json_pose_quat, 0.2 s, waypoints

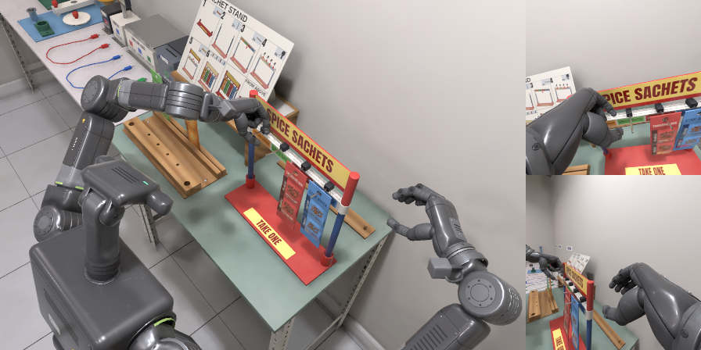R 539 -359 394, 8 78 -61, 75 36 56, 36, tips 15 21 124, 21 72 125, 4 72 125, -12 73 122, -27 75 109. L 532 3 339, 27 -40 -88, -96 -14 -23, 13, tips 15 -27 124, 15 -67 125, 6 -43 74, -10 -40 66, -21 -39 59. Base. Camera 13 -479 1003, 49 44 -75, 71 -70 5
{"right": {"position": [0.539, -0.359, 0.394], "rotation": [0.147, -0.387, -0.811, -0.414], "gripper": 0.036, "thumb": [0.015, 0.021, 0.124], "index": [0.021, 0.072, 0.125], "middle": [0.004, 0.072, 0.125], "ring": [-0.012, 0.073, 0.122], "little": [-0.027, 0.075, 0.109]}, "left": {"position": [0.532, 0.003, 0.339], "rotation": [0.058, 0.717, -0.651, 0.243], "gripper": 0.013, "thumb": [0.015, -0.027, 0.124], "index": [0.015, -0.067, 0.125], "middle": [0.006, -0.043, 0.074], "ring": [-0.010, -0.040, 0.066], "little": [-0.021, -0.039, 0.059]}, "base": [0.000, 0.000, 0.000]}

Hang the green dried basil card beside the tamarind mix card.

{"right": {"position": [0.539, -0.360, 0.394], "ring": [-0.012, 0.072, 0.122], "little": [-0.027, 0.074, 0.109]}, "left": {"position": [0.535, 0.075, 0.332], "rotation": [0.073, 0.736, -0.626, 0.246], "middle": [0.006, -0.043, 0.073], "ring": [-0.010, -0.040, 0.065], "little": [-0.021, -0.039, 0.060]}}
